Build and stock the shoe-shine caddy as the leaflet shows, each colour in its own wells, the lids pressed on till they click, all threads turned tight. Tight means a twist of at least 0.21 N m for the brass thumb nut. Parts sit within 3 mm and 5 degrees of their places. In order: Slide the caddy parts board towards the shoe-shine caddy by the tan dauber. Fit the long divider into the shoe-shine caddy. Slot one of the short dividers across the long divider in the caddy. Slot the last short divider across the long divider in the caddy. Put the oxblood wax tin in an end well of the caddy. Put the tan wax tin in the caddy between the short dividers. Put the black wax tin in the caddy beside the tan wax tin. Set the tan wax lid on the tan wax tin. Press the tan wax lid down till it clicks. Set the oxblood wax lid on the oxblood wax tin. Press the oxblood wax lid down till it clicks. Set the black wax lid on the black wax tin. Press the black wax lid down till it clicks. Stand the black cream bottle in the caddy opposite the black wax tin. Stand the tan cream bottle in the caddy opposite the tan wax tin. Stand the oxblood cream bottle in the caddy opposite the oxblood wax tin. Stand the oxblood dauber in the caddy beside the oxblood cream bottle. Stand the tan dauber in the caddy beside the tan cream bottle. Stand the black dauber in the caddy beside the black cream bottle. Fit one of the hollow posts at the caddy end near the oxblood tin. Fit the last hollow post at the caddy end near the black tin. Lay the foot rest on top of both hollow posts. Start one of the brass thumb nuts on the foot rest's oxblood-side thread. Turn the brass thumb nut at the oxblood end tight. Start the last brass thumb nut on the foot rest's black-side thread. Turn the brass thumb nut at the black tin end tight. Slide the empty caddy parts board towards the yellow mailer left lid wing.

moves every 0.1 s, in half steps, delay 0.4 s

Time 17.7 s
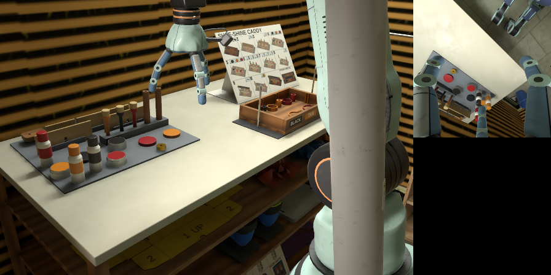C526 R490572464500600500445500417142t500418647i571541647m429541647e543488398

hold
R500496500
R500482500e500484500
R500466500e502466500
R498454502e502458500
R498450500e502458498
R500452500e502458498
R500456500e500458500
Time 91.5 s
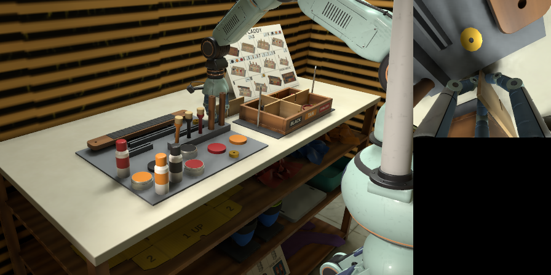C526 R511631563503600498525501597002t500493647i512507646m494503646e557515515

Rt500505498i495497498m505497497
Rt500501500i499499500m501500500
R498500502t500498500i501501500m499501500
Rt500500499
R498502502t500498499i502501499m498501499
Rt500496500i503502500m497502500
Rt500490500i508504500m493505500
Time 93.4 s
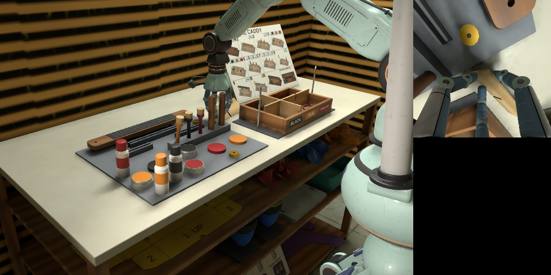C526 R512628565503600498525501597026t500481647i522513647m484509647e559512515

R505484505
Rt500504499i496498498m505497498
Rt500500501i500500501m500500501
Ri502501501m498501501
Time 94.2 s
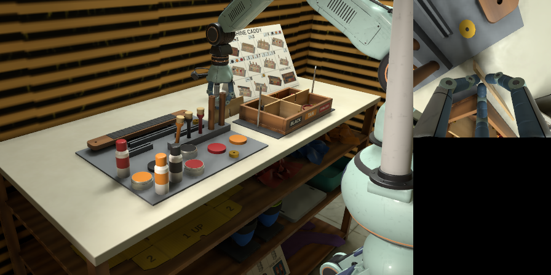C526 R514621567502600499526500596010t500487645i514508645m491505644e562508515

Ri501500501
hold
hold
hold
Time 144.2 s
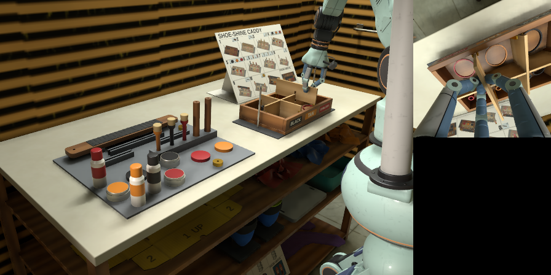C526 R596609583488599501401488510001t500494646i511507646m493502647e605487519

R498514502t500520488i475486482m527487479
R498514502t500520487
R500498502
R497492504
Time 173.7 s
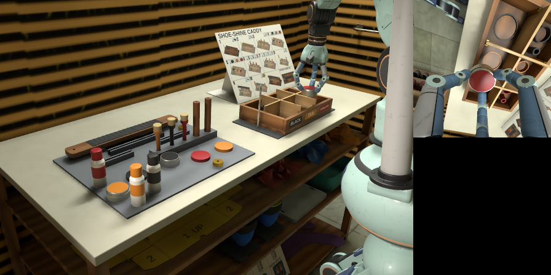C526 R594603571499600499442500582047t500468646i527516646m473516646e601480509

R510542520
R504534509
R501522504
R500510500
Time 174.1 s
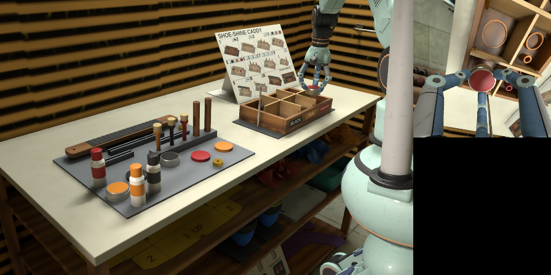C526 R603609589500600499443500582047t500468646i527516646m473516646e604490521

hold
hold
hold
hold
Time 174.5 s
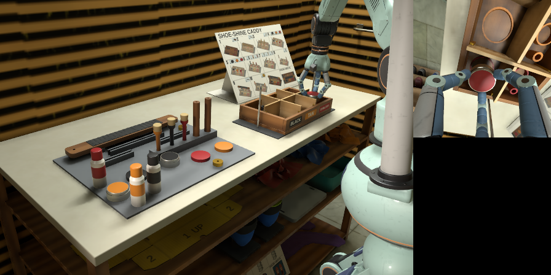C526 R604616592500600500443500582047t500468646i527516646m473516646e605495526

hold
R500502500
hold
R498502500
R498504500
R500508500
R500510500
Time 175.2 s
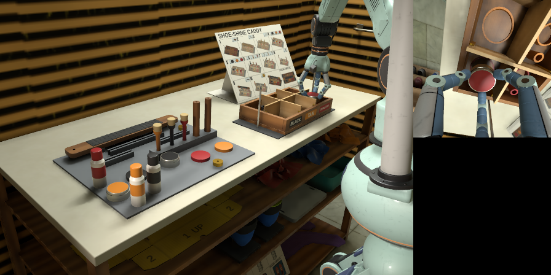C526 R604616591500600500443500582047t500468646i527516646m473516646e605495526

R500512500
R500512500
R500510500
R500508500
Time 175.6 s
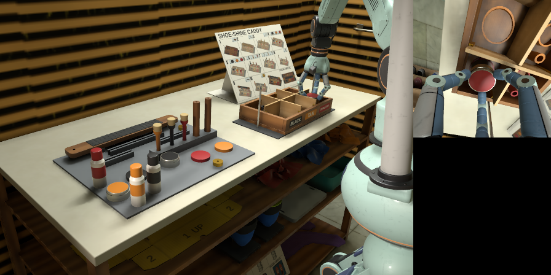C526 R604617591500600500443500582047t500468646i527516646m473516646e605496527

R500508500
R500506500t500503499i497497499m503498499
Rt500501500i499500500m501500500
Rt500498500i502501500m498501500
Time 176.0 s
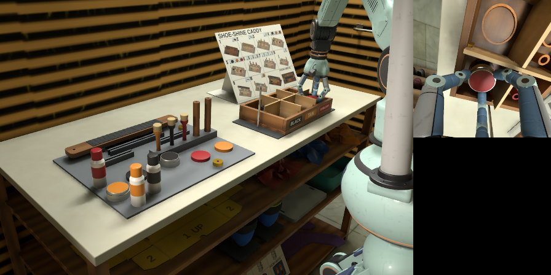C526 R604620591500600500443500582047t500468646i527516646m473516646e605497528

Rt500498500m498501500
Rt500498500
hold
hold
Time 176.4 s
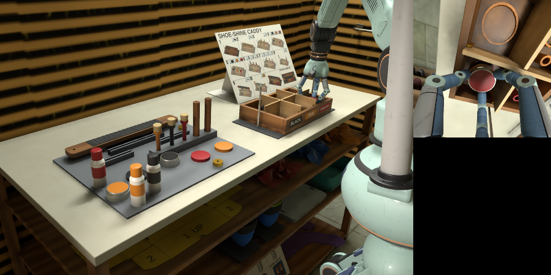C526 R604621591500600500443500582049t500468646i528516646m472516646e605498528

hold
R500482500
R500464500t500498500
R500454500t500499500i501501500
R500452500m499501500
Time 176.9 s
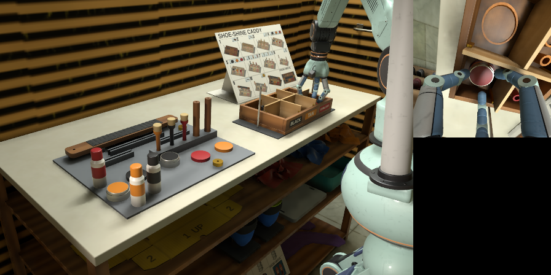C526 R604621591500600500443500582052t500466646i529517646m470517646e605498528

R500458500i501501500
R500468500
R500484500i501500500
hold
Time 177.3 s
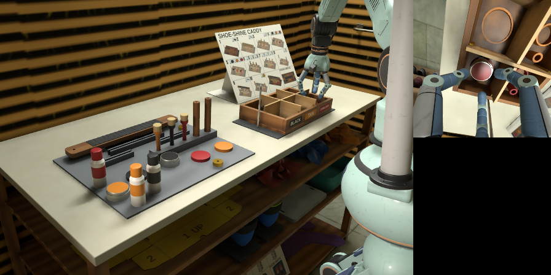C526 R604614591500600500443500582053t500465646i529517646m470517646e605494525

hold
hold
hold
hold
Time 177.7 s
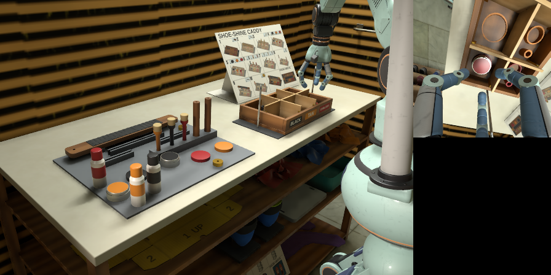C526 R604607591500600500443500582054t500465646i530518646m470518646e605491522

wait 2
B500504500
B500510500
B500517500
B499523500
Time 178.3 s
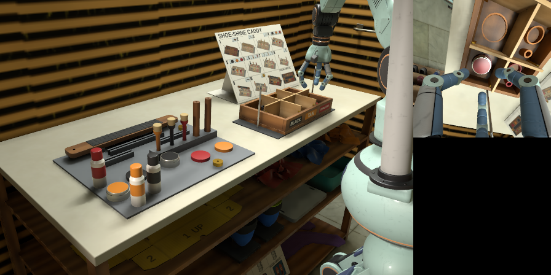C526 R604607591500600500443500582055t500465646i531518646m469518646e605491522

B499529500
B499532501
B500533501
B500532500
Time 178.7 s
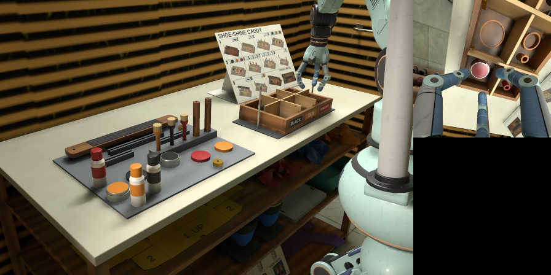C526 R601607588500600500443500582055t500465646i531518646m469518646e602491520

B500531500
B499528500
B499523501
B500517500
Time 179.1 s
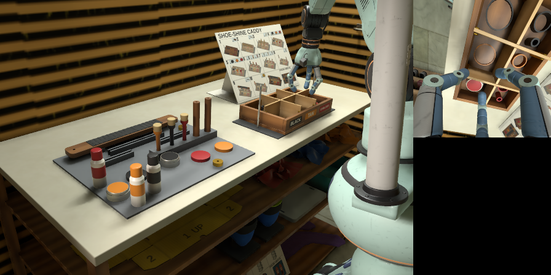C526 R592607579500600500443500582055t500465646i531518646m469518646e593491510

B500511500
hold
hold
hold
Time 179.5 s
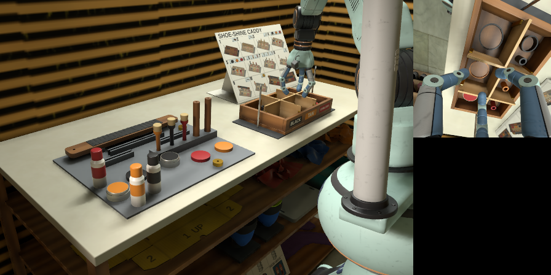C526 R582607569500600500443500582055t500465646i531518646m469518646e584491501

hold
hold
hold
hold
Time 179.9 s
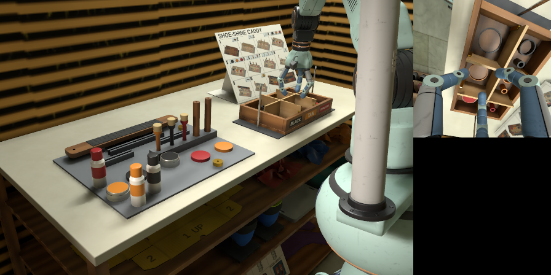C526 R581607568500600500443500582055t500465646i531518646m469518646e582491499

R500498500
R498482500
R496464497t500495500i504502500m496502500
R492450490
R481438482500502500500t500496500
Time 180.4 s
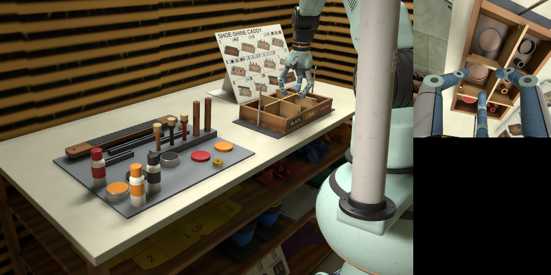C526 R581607568500600500443500582055t500465646i531518646m469518646e582491499

R466436466
R452440453500504500500
R439454440
R430470433498504500500
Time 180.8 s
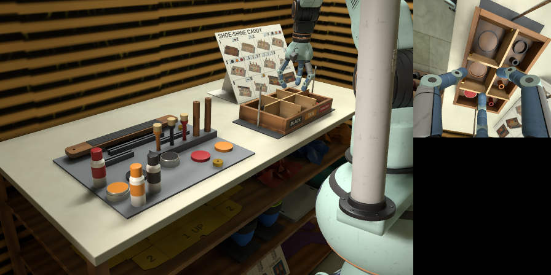C526 R580600567500600500443500582061t500461646i533519646m467519646e582488496

R423482427
R423492427498502502500
R425502429500504502500
R423508427
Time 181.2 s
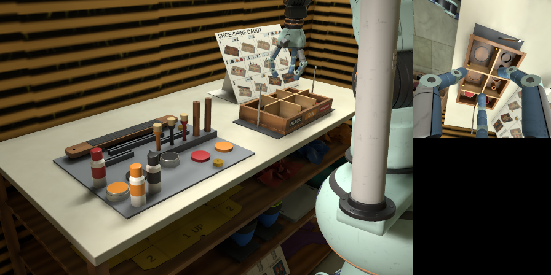C526 R570588558500600501445499583063t500460646i534520646m466520646e579479484

R423508427498504502500
R425508427498504502500
R423510427
R423508427500502502500
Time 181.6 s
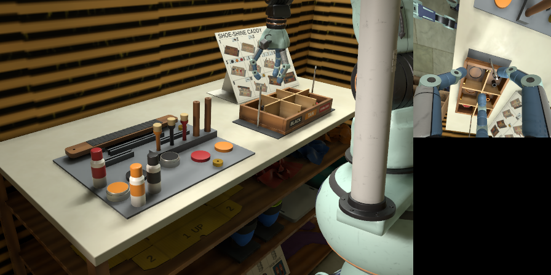C526 R551586540500600501448499585063t500460646i534520646m466520646e575474473

R423508427500504502500
R425510427498504502500
R425510429498504500500
R423508429
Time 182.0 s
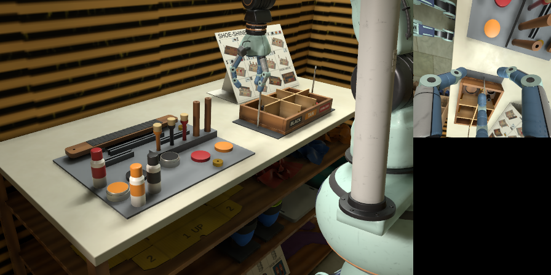C526 R534588524500600501449500586063t500460646i534520646m466520646e571471466

R423508429500502502500
R425510429500504502500
R425510427498504502500
R425508427498502502500
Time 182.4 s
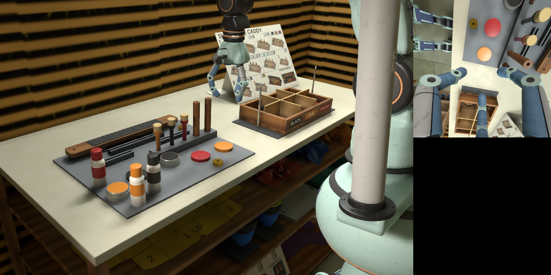C526 R517590508501600501452500588063t500460646i534520646m466520646e566471461

R423508427498502502500
R425510427500504502500
R423510427500504502500
R425508429498504502500
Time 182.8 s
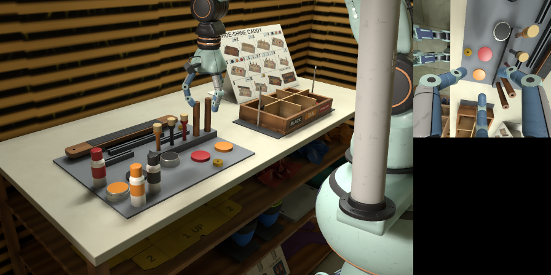C526 R501592492500600501454500589063t500460646i534520646m466520646e560473458

R423508427
R423510427500502502500
R425510427500504502500
R423512427
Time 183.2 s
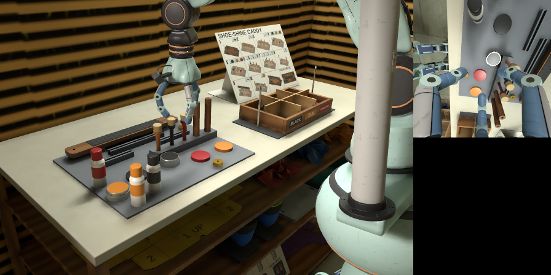C526 R486594478500600501456499590064t500460646i534520646m466520646e550476455

R425518429498504500500
R426528432
R436544442500502502500
R450560453500502502500
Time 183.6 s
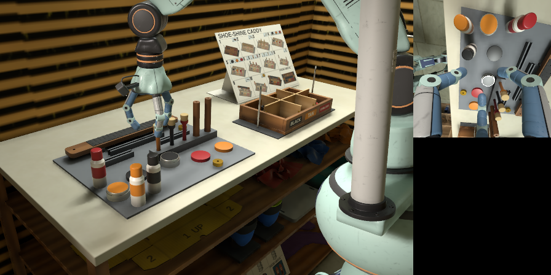C526 R467596460500600501459499591064t500460646i534520646m466520646e539482450

R471566472500502502500
R484566487500502502500
R495560497
R500550500
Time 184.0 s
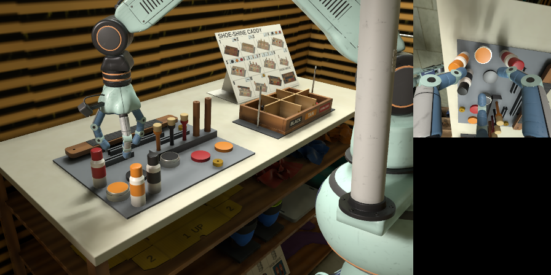C526 R453602447500600500461500592064t500460646i534520646m466520646e527492444

R500536500
R500522500
R500510500
hold
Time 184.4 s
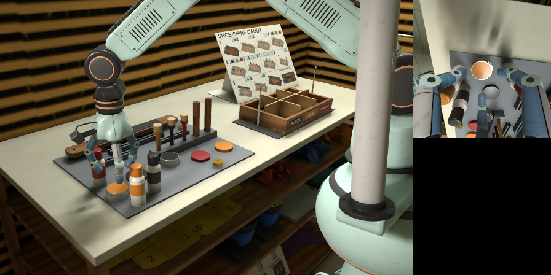C526 R449618443500600500462500592064t500460646i534520646m466520646e519501443

hold
hold
hold
R500514500
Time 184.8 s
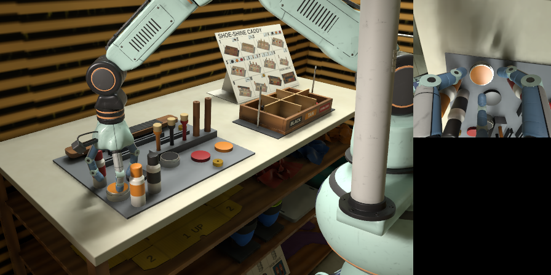C526 R449622443500600500462500592064t500460646i534520646m466520646e517504443

R502526500
R500526500
R500518500
hold
R500504500
Rt500505500i496498500m504498500
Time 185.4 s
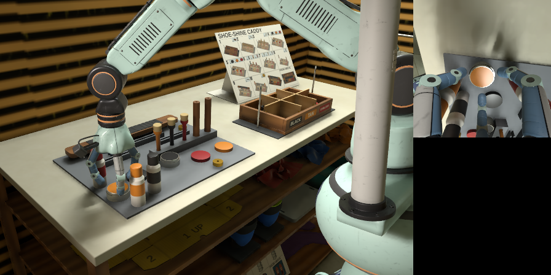C526 R449624443500600500462500592064t500460646i534520646m466520646e516506443

hold
Ri496498500
Rt500505500i496498500m504498500
Ri496498500
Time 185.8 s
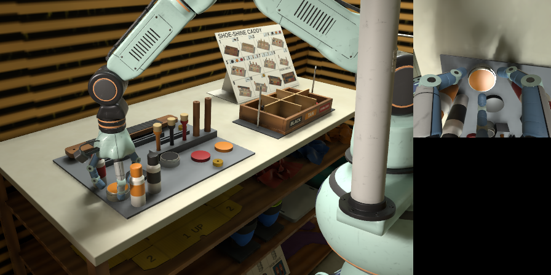C526 R449627443500600500462500592064t500460646i534520646m466520646e515507443

Rt500505500i496498500m503498500
Rt500505500i496498500m503498500
Rt500501500i499500500m500500501
Rt500503499i495497499m505497499
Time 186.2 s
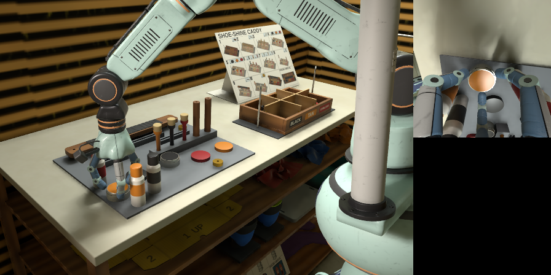C526 R449627443500600500462500592054t500465646i530517646m470518646e515507443

Rt500506498i491494497m509495497
Ri492494497
hold
Rm507496498
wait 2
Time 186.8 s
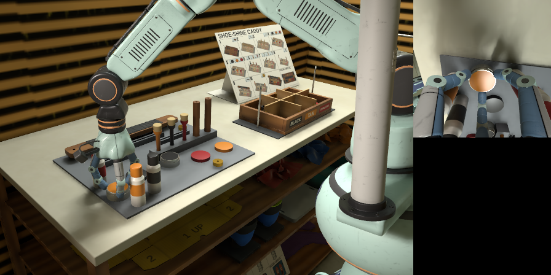C526 R449627443500600500462500592047t500469647i527516647m472516646e515507443

R502482500
R502462500
R505442503500504500500
R509428508500510500500
R519416518500516500500
R529410526500520500500
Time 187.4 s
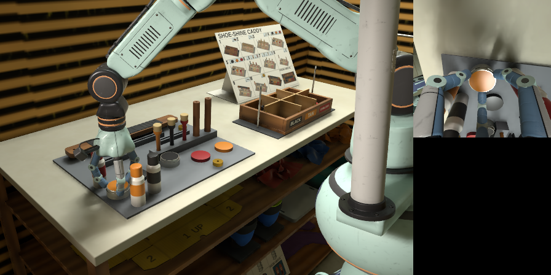C526 R449626443500600500462500592047t500469647i527516646m472516646e516506443

R541410537500522500500
R551420547500520498500
R559434559500520498500
R564446564500522498500
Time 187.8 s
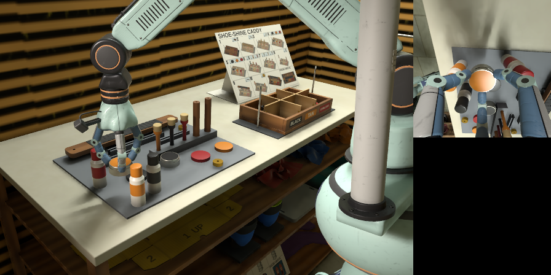C526 R452608446499600500470499596047t500469647i527516646m472516646e523497444

R572456568500522498500
R574466568500520498500
R575474573500520500500
R576480575500522500500
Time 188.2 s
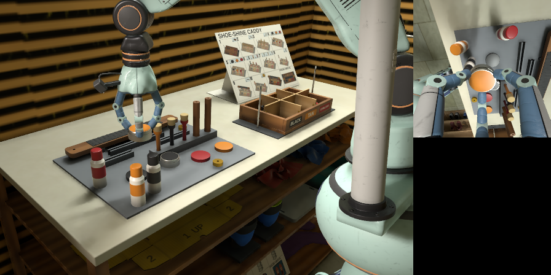C526 R464592457499600500486499599047t500469647i527516646m472516646e536484447

R578486575500522498500
R578490575500522498500
R577494573500522498500
R577498573502520498500
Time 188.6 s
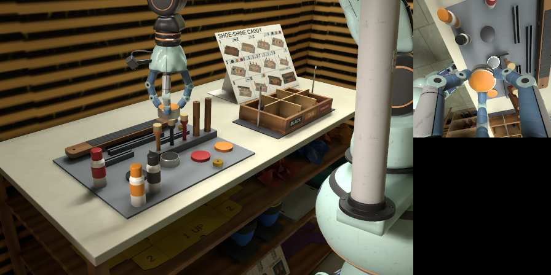C526 R480585472499600500502500600047t500469647i527516646m472516646e550476452

R576500575502520498500
R578500575500522498500
R578502575500522498500
R576502575502520498500
